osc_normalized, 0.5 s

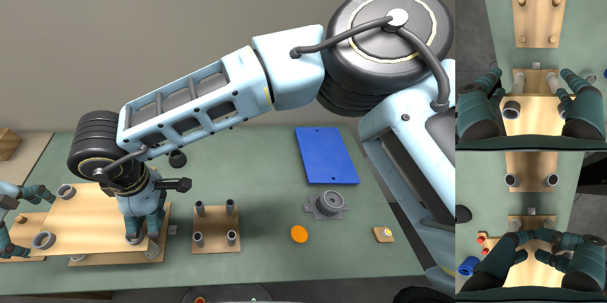R 290 143 135, 0 -1 -100, -100 -1 0, 0, tips 1 1 132, 19 13 105, -19 13 106, -19 -13 106. L 272 392 134, 0 0 -100, 100 0 0, 90, tips 19 53 131, 19 -53 131, -19 -53 131, -19 53 131. Base. Camera 126 0 557, 60 -2 -80, -4 -100 0

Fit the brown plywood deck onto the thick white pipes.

[0.001, -0.001, -0.005, 0.000, 0.000, 0.000, 1.00, 0.005, 0.001, -0.004, 0.000, 0.000, 0.000, 0.000, 0.000, 0.000, 0.000, 0.000, 0.000, 0.000, 0.000, -0.004, 0.000, 0.000, 0.000, -0.61, 0.000, 0.000, 0.000, 0.000, 0.000, 0.000, 0.000, 0.000, 0.000, 0.000, 0.000, 0.000, 0.000, 0.000, 0.000]
